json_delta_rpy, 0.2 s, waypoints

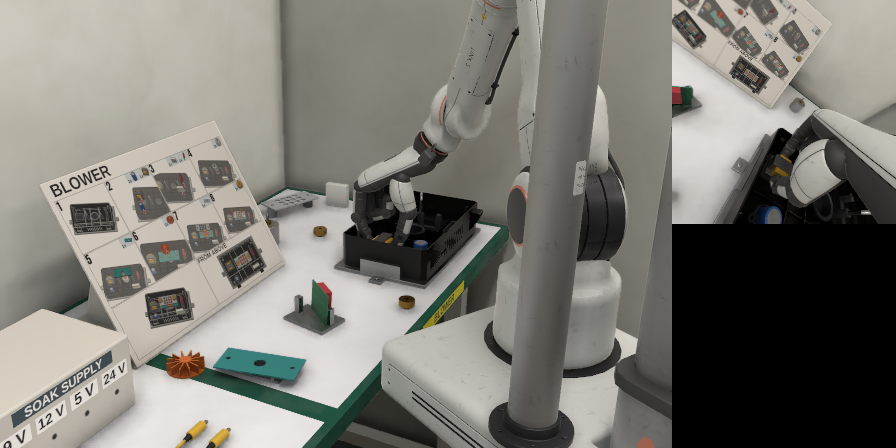R 566 -92 52, -2 0 -100, 87 50 -1, 15, tips 21 42 176, 22 93 178, 9 64 89, -14 61 80, -31 59 73. Camera -547 705 632, 79 -49 -37, -53 -85 0

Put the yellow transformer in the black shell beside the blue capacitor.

{"arm": {"position": {"x": -0.4, "y": -0.9, "z": -4.7}, "grip": 0.00, "thumb": {"thumb_x": 2.1, "thumb_y": 23.2, "thumb_z": -6.7}, "index": {"index_x": 2.7, "index_y": -23.5, "index_z": -7.2}, "middle": {"middle_x": 0.0, "middle_y": -0.4, "middle_z": 0.2}, "ring": {"ring_x": -0.4, "ring_y": -0.3, "ring_z": 0.0}, "little": {"little_x": 0.9, "little_y": -0.9, "little_z": 0.6}}}
